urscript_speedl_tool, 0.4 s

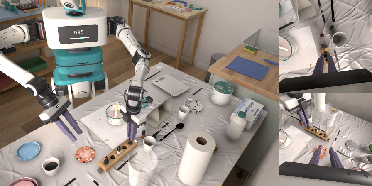R -215 744 667, 55 81 -19, -33 0 -94, 34. L 22 827 752, -1 100 0, 65 0 -76, 14. Base. Camera 903, 5 60 80, 100 -8 0

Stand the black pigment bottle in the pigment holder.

speedl(in_tool([0.000, 0.000, 0.000, 0.00, 0.00, 0.00]), a=5) # right
rq_move(187) # right
speedl(in_tool([0.000, 0.000, 0.026, 0.00, 0.00, 0.00]), a=5) # left
rq_move(235) # left
set_base([0.000, 0.000, 0.000])
